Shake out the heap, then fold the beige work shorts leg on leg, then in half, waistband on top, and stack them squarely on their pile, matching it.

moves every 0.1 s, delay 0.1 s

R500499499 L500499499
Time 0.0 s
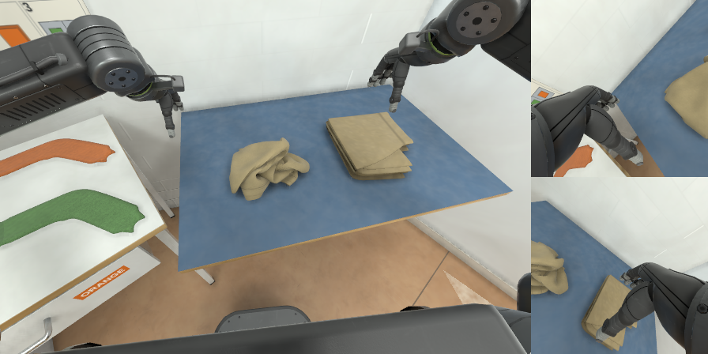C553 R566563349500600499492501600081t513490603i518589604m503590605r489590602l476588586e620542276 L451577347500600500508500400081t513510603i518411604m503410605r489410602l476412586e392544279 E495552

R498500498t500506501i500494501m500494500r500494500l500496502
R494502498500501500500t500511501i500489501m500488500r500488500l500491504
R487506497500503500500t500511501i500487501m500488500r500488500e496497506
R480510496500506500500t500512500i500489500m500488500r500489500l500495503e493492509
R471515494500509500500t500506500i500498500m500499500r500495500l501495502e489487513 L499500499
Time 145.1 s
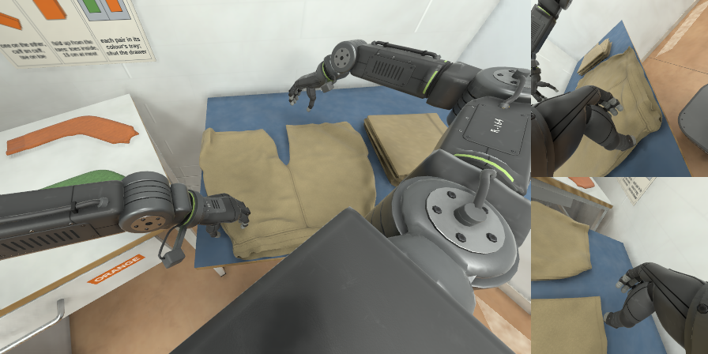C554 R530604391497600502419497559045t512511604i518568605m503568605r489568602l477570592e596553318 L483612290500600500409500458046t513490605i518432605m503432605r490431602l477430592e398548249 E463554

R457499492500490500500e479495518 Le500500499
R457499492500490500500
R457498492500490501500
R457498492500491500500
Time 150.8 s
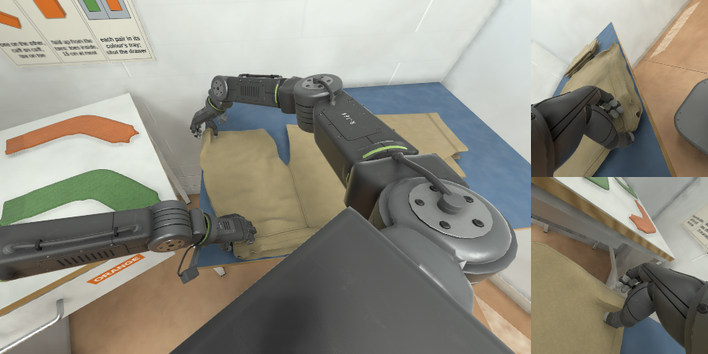C554 R452629383499600500400499506045t512511604i518568605m503568605r489568602l477570592e531566338 L486629287501600501406502465036t512485604i518437605m503437605r490436602l477434592e400561251 E463554

hold
hold
R501500499 L500501499
hold
hold
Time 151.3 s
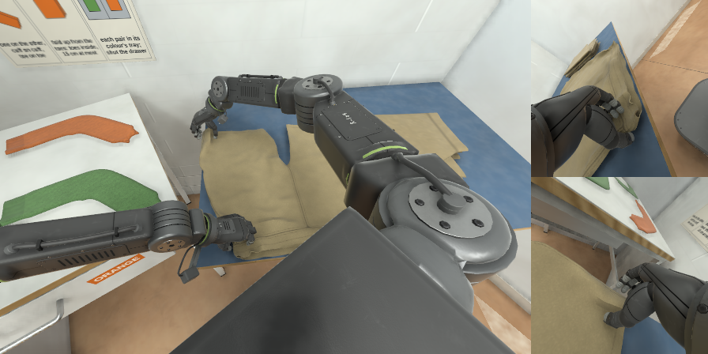C554 R452630383499600500400499506045t512511604i518568605m503568606r489568602l477570592e531566338 L486630287502600501406502465036t512485604i518437605m503437605r490436602l477434592e400561251 E463554

hold
R500499498 L500500498
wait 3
R500500499 L501500499
L501501499
R500500498
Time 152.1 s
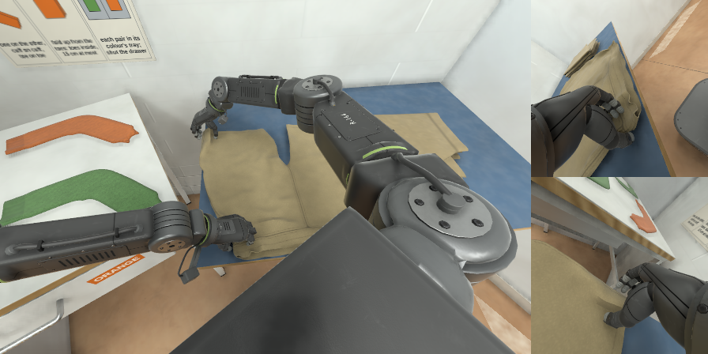C554 R452630383499600500400499506045t512511604i518568605m503568605r489568602l477570592e531567338 L486630287502600501406502465036t512485604i518437605m503437605r490436602l477434592e400561251 E463554

R500500498 L500501499
L500501499
R501501499
L500501499
hold
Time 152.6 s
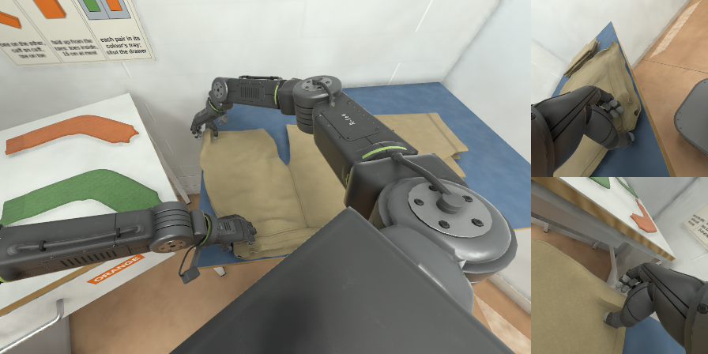C554 R452631383499600500400499506045t512511604i518568605m503568606r489568602l477570592e531567338 L486631287502600501406502465036t512485604i518437605m503437605r490436602l477434592e400562251 E463554

R500500498 L500502499
Li500499500
R500501498
Rt501499500
R500501499
hold
Lm500499501
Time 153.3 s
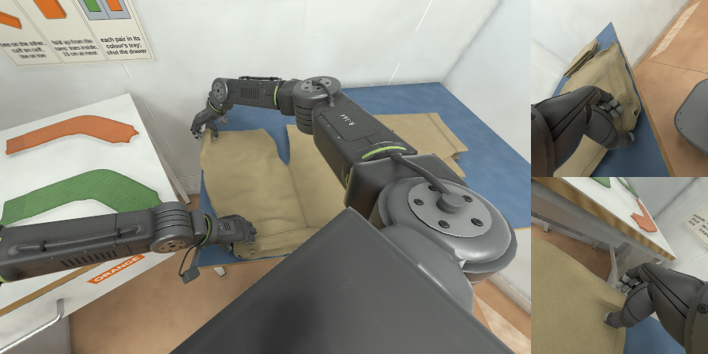C554 R452631383500600500400500506045t512511604i518568605m503568605r489568602l477570592e530567338 L486631287502600501406502465036t512485604i518437605m503437605r490436602l477434592e400562251 E463554

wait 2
Rt501505501i500495500m500495500r500495500l500497500 Lt500495500i500504500m500505500r500505500l500504500
Rt500505500
Ri500495500m500495500r500495500l500497500 Li500505500m500505500r500505500l500504500
Rt500505500i500495500m500494500r500495500l500497500 Lt500496500i500505500m500505500r500505500l500504500
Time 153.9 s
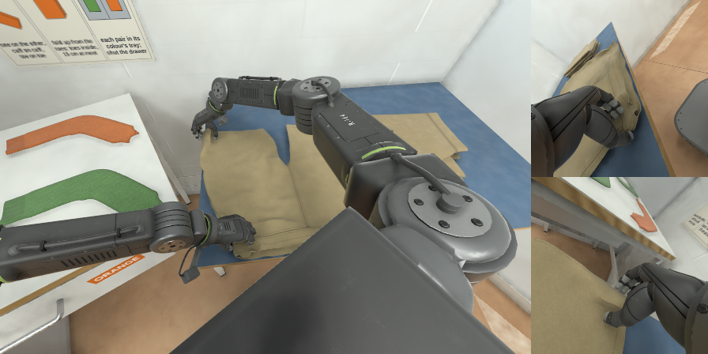C554 R452631383500600500400500506040t512512605i518565605m503565606r489565602l477568592e530567338 L486631288502600501406502465030t512482604i518439605m503440605r490440602l477437592e400562251 E463554

Ri500495500m500494500r500495500l500497500 Lt500496500m500505500r500505500l500505500
Rt500505500i500495500m500494500r500494500l500497500 Lt500496500i500505500m500505500r500505500l500505500
Rt500505500i500495500m500494500r500494500l500497500 Lt500496500i500505500m500505500r500505500l500505500
Rt501505500i500494500m500494500r500494500l500497500 Lt500496500i500505500m500505500r500505500l500505500
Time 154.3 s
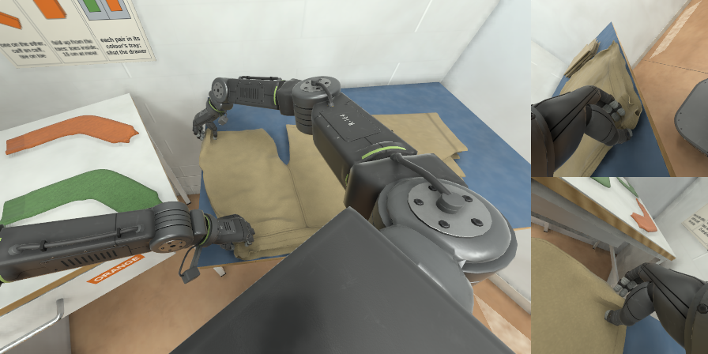C554 R452631383500600500400500506032t512514605i518560605m503559606r489560602l477565592e530567339 L486631288502600501406502465023t512479604i518442605m503444605r490445602l477441592e400562251 E463554

Rt501506500i500494500m500494500r500494500l500496500 L499502498t500496500i500505500m500506500r500505500l500505500
Rt501506500i500494500m500494500r500494500l500496500 Lt500495500i500506500m500506500r500505500l500505500
Rt500507500i500494500m500494500r500494500l500496500 Lt500495500i500506500m500506500r500505500l500505500
Rt500507500i500494500m500494500r500494500l500495500 Lt500495500i500506500m500506500r500505500l500506500
